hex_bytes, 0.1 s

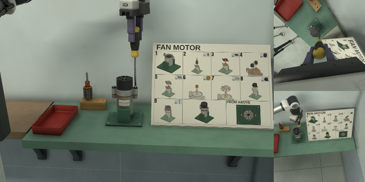R -5 169 984, 0 100 0, 54 0 84, 33. Camera 472, 0 34 94, 100 0 0

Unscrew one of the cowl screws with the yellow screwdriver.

7FF80180080F819ACAC92
